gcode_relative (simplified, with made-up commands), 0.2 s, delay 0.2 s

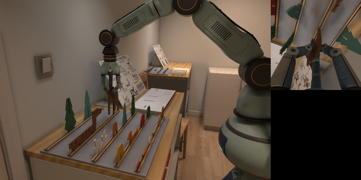R 579 23 147, 1 0 -100, 99 -11 1, 0, tips 0 -10 146, 5 4 145, -5 4 145. Base. Camera 205 824 422, 29 -91 -29, -95 -30 0

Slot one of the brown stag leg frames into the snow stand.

G91 G1 X-10.3 Y-24.4 Z4.3 A0.0 B0.1 C-8.2 S41.8
